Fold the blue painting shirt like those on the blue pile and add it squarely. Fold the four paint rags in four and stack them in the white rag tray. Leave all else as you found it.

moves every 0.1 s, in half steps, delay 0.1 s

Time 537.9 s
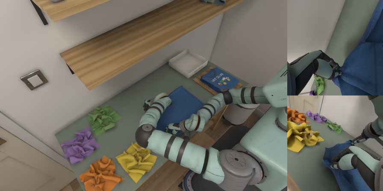C551 R519722349483596479423500564000t511539604i519546606m504549604e601690391 L487722394475595482557499418000t514469604i518459605m503462605e490650316

R495522493515500489500e474488478 L495524493509500489500
R497520495513500490500e476482485 L498518496509500489500
R500514497511500491500e479480490 L498512496508500491500
R501506498508500494500e484482497 L500508497505500494500
R503502500
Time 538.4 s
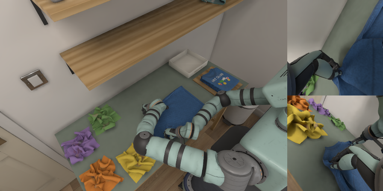C551 R518728348493599491423500564000t511539604i519546606m504549604e595686387 L485728393485598490557500418000t514469604i518459605m503462605e488654312

R503498500
hold
hold
hold
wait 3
R504496498t506529484i497478489m500492496e497492503 L502496501t503470485i497520489m501508495
